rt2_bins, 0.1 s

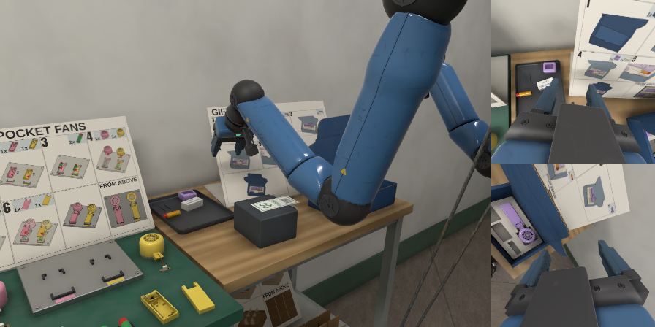R 586 -101 253, 54 34 -77, 83 -4 56, 94. L 576 361 176, 67 2 -74, 1 -100 -2, 56. Base. Camera -407 651 468, 90 -32 -31, -33 -94 2

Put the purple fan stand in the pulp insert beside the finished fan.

0 128 128 128 128 128 128 0 141 142 121 125 127 142 103 128 128 128
